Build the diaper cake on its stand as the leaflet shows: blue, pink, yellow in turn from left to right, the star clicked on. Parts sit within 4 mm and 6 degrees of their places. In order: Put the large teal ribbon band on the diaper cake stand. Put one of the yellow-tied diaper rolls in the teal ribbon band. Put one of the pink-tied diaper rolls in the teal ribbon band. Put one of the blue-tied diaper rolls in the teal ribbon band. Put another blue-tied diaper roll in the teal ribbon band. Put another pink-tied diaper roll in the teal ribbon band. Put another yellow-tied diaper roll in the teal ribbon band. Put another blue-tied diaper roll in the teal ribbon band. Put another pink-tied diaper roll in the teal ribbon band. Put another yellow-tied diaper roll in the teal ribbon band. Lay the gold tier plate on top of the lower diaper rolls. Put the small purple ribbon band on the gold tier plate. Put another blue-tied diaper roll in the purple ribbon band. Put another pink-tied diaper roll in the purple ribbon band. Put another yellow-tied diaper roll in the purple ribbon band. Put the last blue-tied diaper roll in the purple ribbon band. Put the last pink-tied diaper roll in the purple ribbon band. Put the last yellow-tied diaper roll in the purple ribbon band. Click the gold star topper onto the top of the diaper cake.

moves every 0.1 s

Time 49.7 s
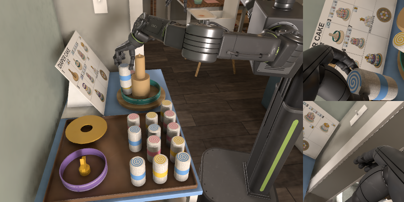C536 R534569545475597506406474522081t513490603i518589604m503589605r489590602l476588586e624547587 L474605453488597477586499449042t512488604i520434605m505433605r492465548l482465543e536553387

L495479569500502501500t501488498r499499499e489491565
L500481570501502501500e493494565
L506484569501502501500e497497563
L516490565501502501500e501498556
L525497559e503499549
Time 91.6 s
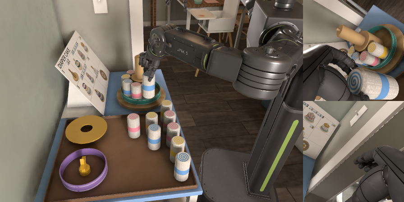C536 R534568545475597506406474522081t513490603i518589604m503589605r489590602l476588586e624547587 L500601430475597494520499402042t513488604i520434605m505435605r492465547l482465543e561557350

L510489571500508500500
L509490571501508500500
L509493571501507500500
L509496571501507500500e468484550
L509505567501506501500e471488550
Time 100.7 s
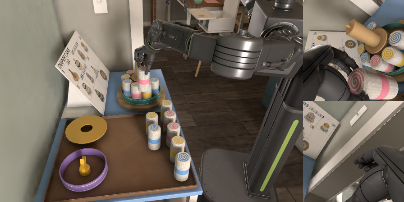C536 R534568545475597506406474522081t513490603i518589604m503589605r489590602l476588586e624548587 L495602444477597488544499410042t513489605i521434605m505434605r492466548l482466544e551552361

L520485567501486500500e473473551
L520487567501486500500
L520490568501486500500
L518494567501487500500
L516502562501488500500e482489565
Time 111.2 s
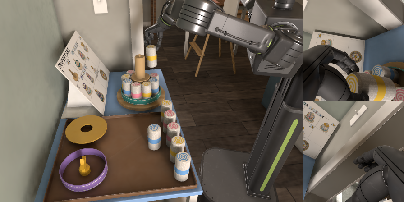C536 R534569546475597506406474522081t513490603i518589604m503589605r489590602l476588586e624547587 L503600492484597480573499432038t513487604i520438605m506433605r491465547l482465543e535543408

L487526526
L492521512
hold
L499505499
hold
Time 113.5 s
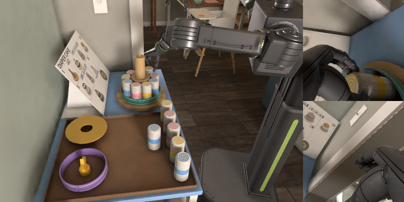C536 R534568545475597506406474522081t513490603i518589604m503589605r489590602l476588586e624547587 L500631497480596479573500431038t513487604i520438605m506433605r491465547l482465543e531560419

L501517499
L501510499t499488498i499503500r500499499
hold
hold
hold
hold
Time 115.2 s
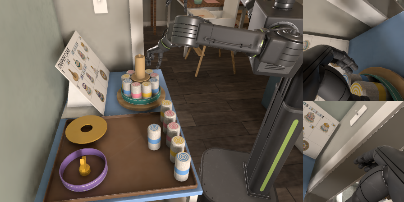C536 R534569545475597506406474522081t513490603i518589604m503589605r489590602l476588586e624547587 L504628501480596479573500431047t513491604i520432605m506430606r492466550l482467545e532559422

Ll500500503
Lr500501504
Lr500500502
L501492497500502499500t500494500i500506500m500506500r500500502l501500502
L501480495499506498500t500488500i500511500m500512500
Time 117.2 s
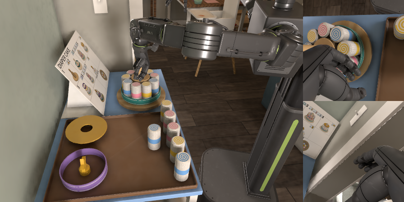C536 R534568545475597506406474522081t513490603i518589604m503589605r489590602l476588586e624547587 L486614441457580459458441431020t513477605i520445606m505444605r492466555l482467550e536553386

L462530447481538511500
L461536449483537513500
L460542450484537514500e503518486
L463547454486535515500
L468551461489532515500
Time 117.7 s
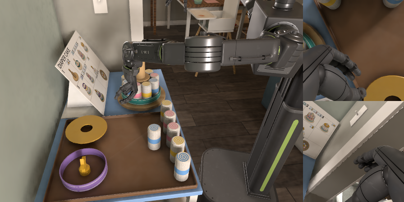C536 R534568545475597506406474522081t513490603i518589604m503589605r489590602l476588586e624547587 L469628422426562473444421473020t513477605i520445606m505444605r492466555l482467550e537560380

L477551471492526513500
L486546482494518509500
L494535490496511506500
L499521496498506503500
hold
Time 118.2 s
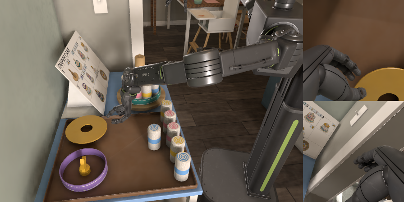C536 R534568545475597506406474522081t513490603i518589604m503589605r489590602l476588586e624547587 L462644415414550488450414493020t513477605i520445606m505444605r492466555l482467550e538569378

hold
hold
L501500499
hold
hold
L501500500
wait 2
L500511501
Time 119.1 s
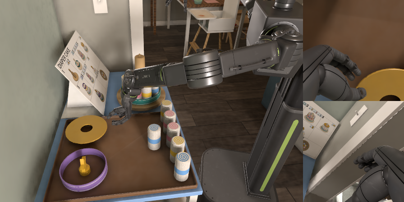C536 R534568545475597506406474522081t513490603i518589604m503589605r489590602l476588586e624547587 L462645415414550489450413494020t513477605i520445606m505444605r492466555l482467550e538569378

L499521501
L498525500
L496521500
L490513498
L484506497
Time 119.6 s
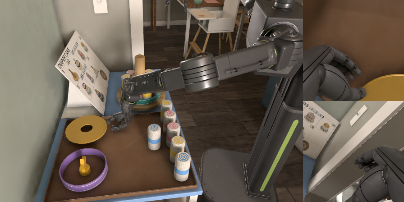C536 R534568545475597506406474522081t513490603i518589604m503589605r489590602l476588586e624547587 L460653415414550489450413494020t513477605i520445606m505444605r492466555l482467550e536574381

L480501497
L480500497
L486500498
hold
Lm501499500
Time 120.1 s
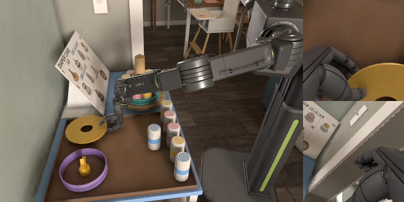C536 R534568545475597506406474522081t513490603i518589604m503589605r489590602l476588586e624547587 L453654414414550489450414494020t513477605i520445606m505445605r492466555l482467550e535577386

hold
hold
L501499499t500496499i500504499m500502500
L501499498500500501500t500494499i500507499m500504500
Lt500494500i500506500m500505500
Li500504500m500505500
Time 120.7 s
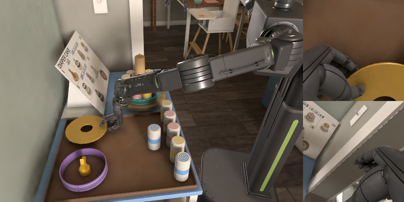C536 R534568545475597506406474522081t513490603i518589604m503589605r489590602l476588586e624547587 L453654413414550489451413494009t513472604i520451605m506449605r492466555l482467550e535577386

Lt500497500i500505500m500505500
Lt500496500i500505500m500505500
Lt500495500m500505500
L501499500t500500499i500499500m500505500
Lt501492497i499505498m499503498
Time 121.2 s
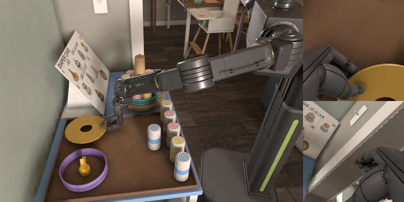C536 R534568545475597506406474522081t513490603i518589604m503589605r489590602l476588586e624547587 L453654413414549489451413494005t513471605i521453606m506454606r492466555l482467550e535577386

Lt502479491i497511495m499507495r500500498l501500498
L501497500500500502500t504469485i496515493m498512492e500495501
L502493500500500504500t504469484i496515493m499514492r500500497
L502487499499500509500i498516493l501500498
L502482499498499513500m497514492r500500498
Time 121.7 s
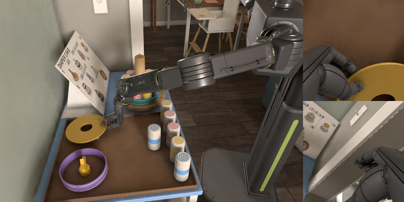C536 R534568545475597506406474522081t513490603i518589604m503589605r489590602l476588586e624547587 L453651413411544489456410494000t512468604i519456605m504455605r492466552l483467547e535575385

L502473500498500517500i496515493r500500498l500500498
L502465500498500520500r500500498l500500498
L502456500498500520500
L502451500498500519500m500511493r500500498l500500498
L502449500499500514500
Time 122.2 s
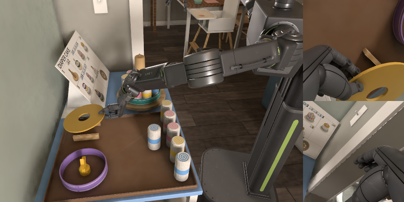C536 R534568545475597506406474522081t513490603i518589604m503589605r489590602l476588586e624547587 L453635413403520487481402497000t513468604i520457605m505456604r492467550l482467545e538569377

L502452500499500510500
L501466500i496512494r500499499l500499499
hold
hold
hold
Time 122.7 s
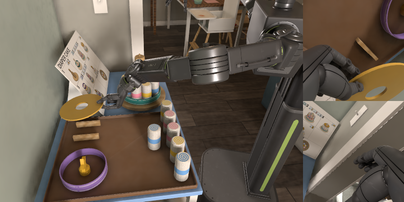C536 R534568545475597506406474522081t513490603i518589604m503589605r489590602l476588586e624547587 L453625414402513487487401498000t513468604i520457605m506456604r492466548l482466544e540564374

L501498499r500499499l500499499
hold
L507494501500502500500
L517487504500505501500e506490491
L528477510500509502500r499499499e512487482
L538469517500513502500e516483478
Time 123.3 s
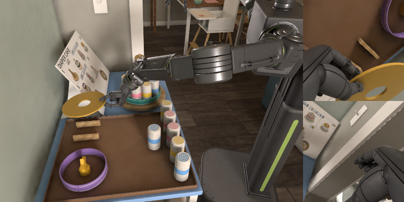C536 R534569545475597506406474522081t513490603i518589604m503589605r489590602l476588586e624548587 L457621415401513491487401499000t513468604i520457605m506456604r492465547l482465543e542561371

L543464524500517503500
L544463531500520503500
L542463537501522503500
L539464541501523503500
L537466544501524503500
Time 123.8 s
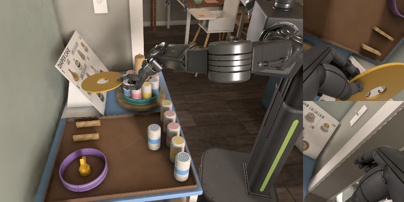C536 R534568545475597506406474522081t513490603i518589604m503589605r489590602l476588586e624547587 L472608426402510515490400501000t513468604i520457605m506456604r491464547l482465543e549556362

L535468546501524504500
L534469548502524504500
L534471550502525503500
L534476551502524503500e497485508
L535482552502524503500
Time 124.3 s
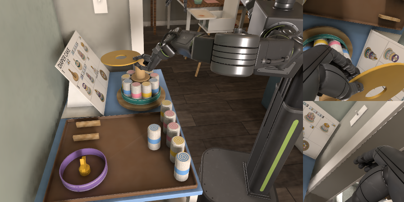C536 R534568545475597506406474522081t513490603i518589604m503589605r489590602l476588586e624547587 L488595448413504549496400501000t513468604i520457605m506456604r491464547l482465543e550551363

L534492549502521503500
L532505544502519502500
L525516534502515501500
L517524522501511501500
L510523512501508501500
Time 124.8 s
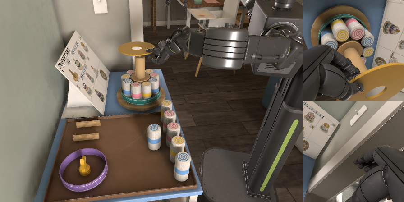C536 R534568545475597506406474522081t513490603i518589604m503589605r489590602l476588586e624547587 L499596465426501567498400500000t513468604i520457605m506456604r491464547l482465543e545551368

hold
L503507501
hold
Lt504469483m498511494
hold
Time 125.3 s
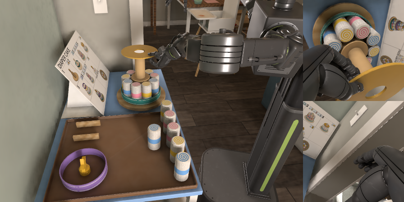C536 R534568545475597506406474522081t513490603i518589604m503589605r489590602l476588586e624547587 L500601467430500571499400499000t513468604i520457605m505456604r491464547l482465543e544554369

L501499499500500499500
L500500500498500495500m501510495
L499501501495500490500
L499504501494499490500
L500505502495500492500
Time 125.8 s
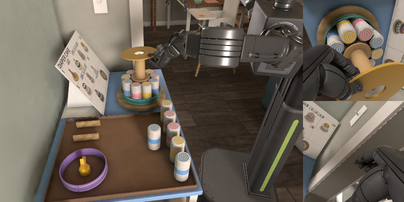C536 R534568545475597506406474522081t513490603i518589604m503589605r489590602l476588586e624547587 L500602468430509571491400503000t512468604i520456605m503456604r491464547l482465543e544550371

L500506500
L501506499498500498500
L502504498
L504504497
L503507497502500502500
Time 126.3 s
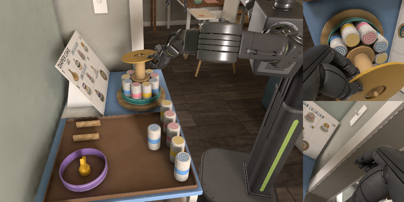C536 R534568545475597506406474522081t513490603i518589604m503589605r489590602l476588586e624547587 L500604467430514571487401506000t512468604i520456605m503456604r491464547l482465543e543549372

L503511498504500504500
L501514499506500506500
L501515500506500506500
L501511499505500504500
Lt504470484i497514493m501511494
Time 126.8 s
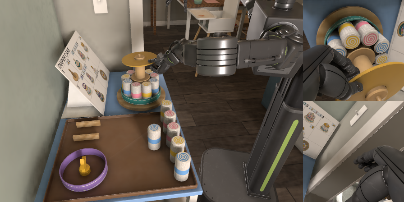C536 R534568545475597506406474522081t513490603i518589604m503589605r489590602l476588586e624547587 L500609467430505571493400500000t512468604i520456605m503456604r491464547l482465543e543557370

hold
hold
Lt504471484i500517492
hold
L501501500499500500500t501485494i501510496m501506497
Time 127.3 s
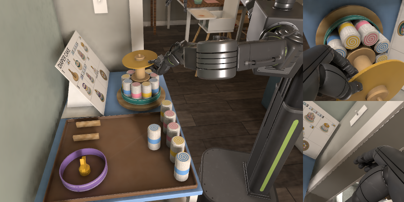C536 R534568545475597506406474522081t513490603i518589604m503589605r489590602l476588586e624547587 L500610467430504571494400499000t512467604i518455605m503456604r491464547l482465543e543558370

L501502500t499500500i497501500m500501500
L501509500496500498500t500501500i497499500m500499500
L501519500493500496500i497498500m499498500
L502527500490500494500t500500499i498497499
L502531500489500493500t500501500i499497500m500497500
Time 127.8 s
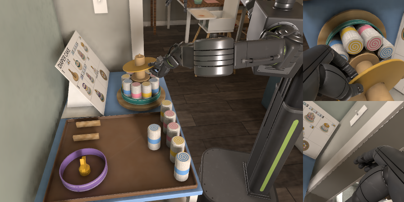C536 R534568545475597506406474522081t513490603i518589604m503589605r489590602l476588586e624547587 L500614467430509571491400504004t511470604i515453606m502454605r491464547l482465543e541558373

L502530500489500493500t500502500i500497500r500501501l500500501
L502525500490500493500i500499500
L502520500492500495500
L502514500
L502509498
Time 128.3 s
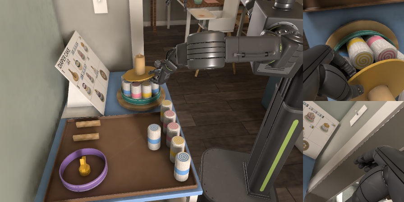C536 R534568545475597506406474522081t513490603i518589604m503589605r489590602l476588586e624547587 L501625468432525569483403517008t511472604i514451605m503451605r491465548l481465543e538557379

L504504496
L507501493
L509500491
L512500488
L516500485m500498501
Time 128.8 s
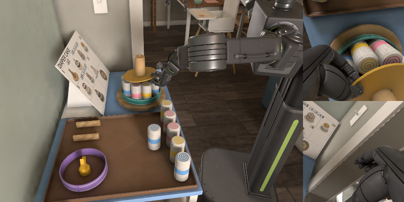C536 R534568545475597506406474522081t513490603i518589604m503589605r489590602l476588586e624547587 L503627465432526568482403519007t511472604i514451605m503453604r491465548l481465543e539558377

L519500480m500498501
L523499476i501500500m500499500r500500501
L521499479t501500500i502499500m501499500r500501502l500500502
L515499486i503499500m502499500r500501505l501502504
Li503499500l500501503
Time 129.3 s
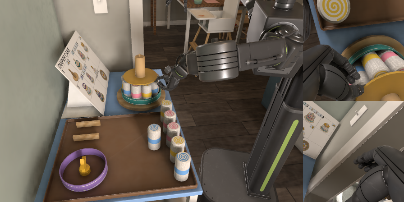C536 R534568545475597506406474522081t513490603i518589604m503589605r489590602l476588586e624547587 L511627457432526568482403518009t512472604i516450605m504450605r491466550l481466545e543559369

L503500498m501499500r500501503l501502503
Li502500500r500500502l501501502
Lr500500502l501501502
L501497499500499500500t500504500i501496500m500496500
L501488498499496499500t500507500i501494500m501494500r500500501l500500501
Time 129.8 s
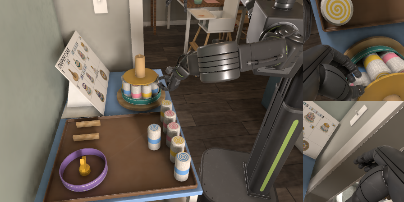C536 R534568545475597506406474522081t513490603i518589604m503589605r489590602l476588586e624547587 L512627457432526568482403519011t512472604i519449605m505449605r491466554l482468549e544560368

L500476497498490497500r500500501
L497464490496480494500m500497500
L493458482494470491500
L489460473493462488500
L486465467493458486500
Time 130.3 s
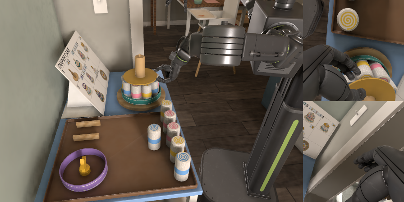C536 R534568545475597506406474522081t513490603i518589604m503589605r489590602l476588586e624547587 L509614451418536545469407517022t512478604i520444605m505443605r491466555l482468550e545550370

L484473464495457485500
L482479462496456485500
L481485462498456485500e502481508
L480489462500456485500e502483508
L480493462502456485500e502484508
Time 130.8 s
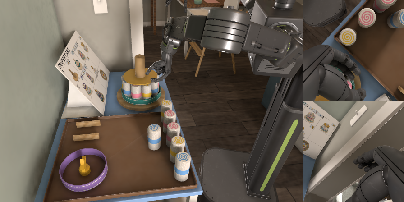C536 R534568545475597506406474522081t513490603i518589604m503589605r489590602l476588586e624547587 L501607433419557487444418491022t512478604i520444605m505443605r491466555l482468550e546542373

L479496462504456485500e501489506
L479498463506457486500e500496503
L478500463507457488500e499503500
L479502463509457489500e498510496
L479504462510457490500e498513494
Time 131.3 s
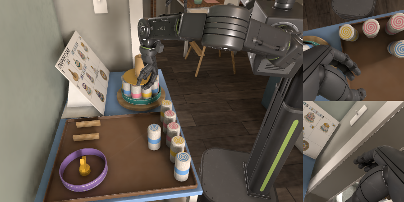C536 R534568545475597506406474522081t513490603i518589604m503589605r489590602l476588586e624548587 L493607417451573452448432449022t512478604i520444605m505443605r491466555l482468550e546541373

L479505462511457491500e498514493
L478506462512457492500e498516493
L478507462513457494500e500516491
L479508462514457496500e500517490
L479510462514458498500
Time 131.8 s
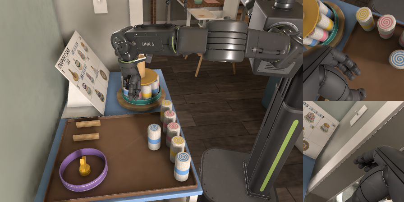C536 R534568545475597506406474522081t513490603i518589604m503589605r489590602l476588586e624547587 L486610403487584448479447418022t512478604i520444605m505443605r491466555l482468550e546547370

L479511461514458500500
L479512461514458502500
L480513460513457503500
L480515460513457505500
L480516460513457506500
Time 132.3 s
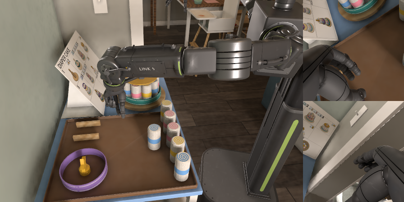C536 R534568545475597506406474522081t513490603i518589604m503589605r489590602l476588586e624548587 L478616388513593466532464413022t512478604i520444605m505443605r491466555l482468550e548555363

L480518461512457508500
L480520460511457509500
L481523460509457511500
L481527461508457512500
L482533463506457513500
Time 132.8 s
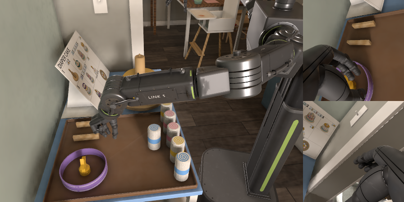C536 R534568545475597506406474522081t513490603i518589604m503589605r489590602l476588586e624548587 L469626371514599492585484449022t512478604i520444605m505443605r491466555l482468550e553562356

L483538467505458514500e508518490
L487545475504463513500e504521494
Re498501500 L491550484502470511500e501524499
Re499498499 L496548492501480508500
L499541498
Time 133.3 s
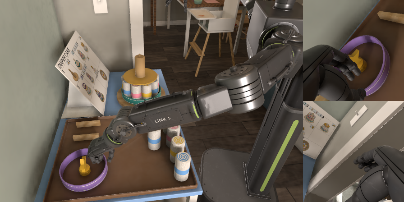C536 R534568545475597506406474522081t513490603i518589604m503589605r489590602l476588586e624548587 L463644362502600500600498491022t512478604i520444605m505443605r491466555l482468550e554570354

L501527501
hold
hold
hold
hold
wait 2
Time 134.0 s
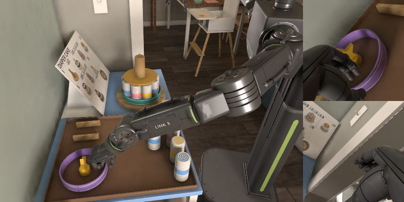C536 R534568545475597506406474522081t513490603i518589604m503589605r489590602l476588586e624547586 L463650363500600500600500493022t512478604i520444605m505443605r491466555l482468550e553573356

L501498501
L501498502
hold
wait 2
L501512501t500498500i500502500m500502500
L501523501t500496500i500504500m500504500
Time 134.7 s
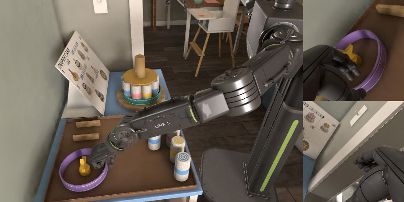C536 R534568545475597506406474522081t513490603i518589604m503589605r489590602l476588586e624547586 L463650363500600500600500493022t512478604i520444605m505444605r491466555l482468550e553573356

L501523501t500496500i500504500m500504500
L502514500t500496500i500504500m500504500
Lt500497500i500504500m500504500
Lt500497500i500504500m500504500
Lt500497500i500505500m500505500
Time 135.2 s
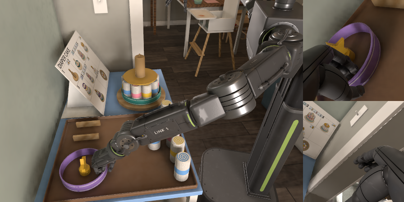C536 R534568545475597506406474522081t513490603i518589604m503589605r489590602l476588586e624547586 L463656363500600500600500493010t512473604i520451605m505450605r491466555l482468550e552576357

L501499500500500501500t500497500i500505500m500505500
L501496500500500503500t500497500i500505500m500505500
L501491500501500506500t500496500i500505500m500505500
L502483500501500511500
L504475500501500515500t500498499i499502499m500501499e520489481
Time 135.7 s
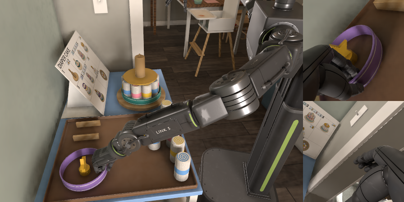C536 R534568545475597506406474522081t513490603i518589604m503589605r489590602l476588586e624547586 L463654363495600500600505493001t512470605i521456606m505457606r491466555l482468550e554575355

L505464501502500517500t501492497i498504498m500503498r500500499l500499499e527491476
L505455502502500517500t502486495i498506497m500505497r500500497l501500498e530494475
L503447501502500513500t502486495i498507497m500506497l501500498e529492478
L502444501i498507497m499507496l501500498
L501450501r500500498l501500498
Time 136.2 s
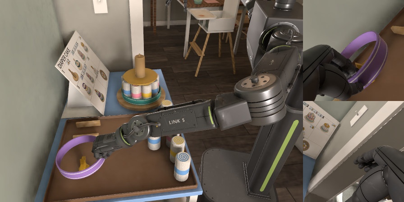C536 R534568545475597506406474522081t513490603i518589604m503589605r489590602l476588586e624547586 L464639363476597502597524493000t513468604i520457605m506456605r492467553l483467548e565571346

L501460501500501501500r500500498l500500498
L501474501r500500498l500500498
L501486500
Lr500500498l500499498
hold
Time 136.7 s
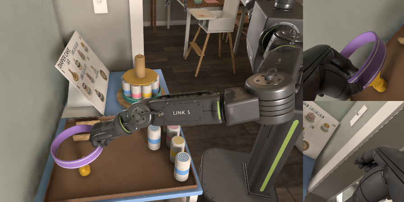C536 R534568545475597506406474522081t513490603i518589604m503589605r489590602l476588586e624547586 L464626363474597502596526493000t512468604i520457605m505457605r492467550l482467545e568569344

hold
L504492513500504501500m500507496r500499499l500499499
L508485526500509501500
L511477541500515501500
L514472551500519501500
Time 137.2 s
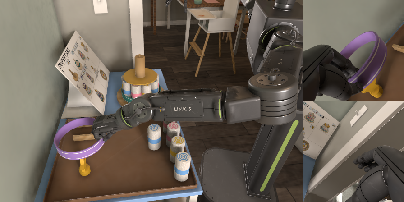C536 R534568545475597506406474522081t513490603i518589604m503589605r489590602l476588586e624547586 L465623369474596504595527485000t513468604i520457605m506457605r492466548l482465543e569569344

L515469555500523501500r500499499
L515469556500525501500
L514470554500525501500e493491505
L514472553501525501500
L514473552501526501500
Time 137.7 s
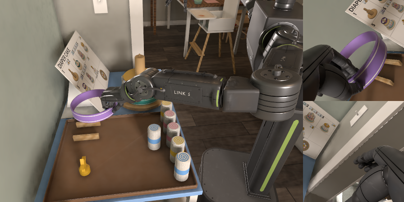C536 R534568545475597506406474522081t513490603i518589604m503589605r489590602l476588586e624547586 L470611391475596512585528456000t513468604i520457605m506457605r492465548l482465543e568566344

L514474551501526501500
L513475551501526501500
L513477551501526501500
L513478551502525501500
L513479551502525501500
